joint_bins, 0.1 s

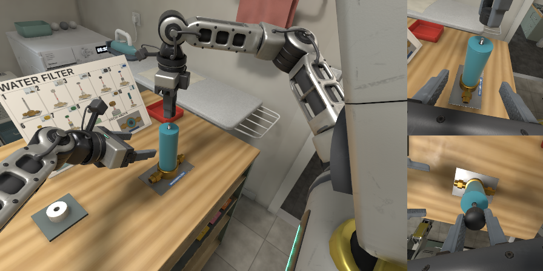R joints -57 142 68 84 -65 92 -162, 490 -211 259, 0 0 -100, 40 -92 0, 31. L joints 96 20 -102 77 -28 41 -67, 499 -100 200, -6 -86 -50, -100 7 0, 84. Torso joints 429. Base. Camera 171 179 584, 36 -69 -63, -83 -54 13

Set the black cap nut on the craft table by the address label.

130 125 126 126 128 130 130 0 128 128 128 128 128 128 128 195 128 128 128 128
